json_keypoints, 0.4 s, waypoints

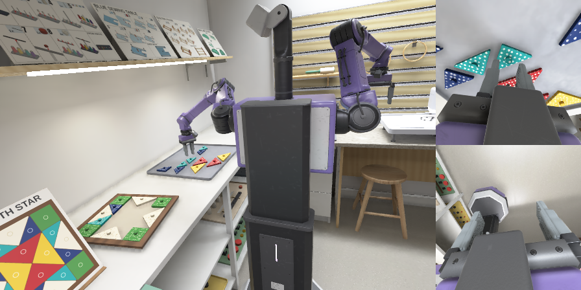R 474 -346 323, 0 0 -100, 0 -100 0, 94. L 362 630 60, 0 0 -100, 83 -56 0, 32. Base. Camera -834 -142 564, 86 41 -32, 40 -91 -11
{"right": {"points": [474.4, -345.8, 442.6, 474.4, -288.8, 322.6, 474.4, -402.8, 322.6]}, "left": {"points": [362.0, 629.9, 179.8, 383.4, 615.3, 59.8, 340.7, 644.4, 59.8]}, "base": [0.0, 0.0, 0.000]}

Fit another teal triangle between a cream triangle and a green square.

{"right": {"points": [474.1, -345.7, 442.8, 474.2, -288.7, 322.8, 474.3, -402.7, 322.8]}, "left": {"points": [363.6, 630.2, 149.0, 385.0, 615.7, 29.0, 342.3, 644.7, 29.0]}, "base": [-0.1, 0.0, 0.000]}
